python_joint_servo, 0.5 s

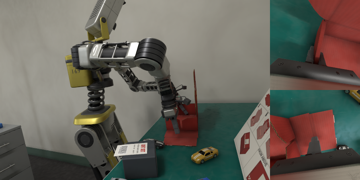R joints 86 26 -122 108 63 -61 103, 387 -99 36, 17 -3 -98, -17 -99 0, 0. L joints 15 40 -38 108 24 -66 34, 462 212 24, 51 -9 -86, -16 -99 0, 10. Torso joints 450. Base. Camera 365 -880 379, -19 97 -16, 98 17 -13
right.servo_j([1.495, 0.451, -2.131, 1.888, 1.093, -1.068, 1.799])
right.gripper.move(0.000)
left.servo_j([0.262, 0.703, -0.658, 1.878, 0.425, -1.159, 0.588])
left.gripper.move(0.010)
torso.move(0.450)
base.move(0.000, 0.000, 0.000)

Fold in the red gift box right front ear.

right.servo_j([1.480, 0.735, -2.190, 1.990, 0.904, -1.012, 1.710])
left.servo_j([0.222, 0.701, -0.661, 1.862, 0.373, -1.097, 0.612])
left.gripper.move(0.009)
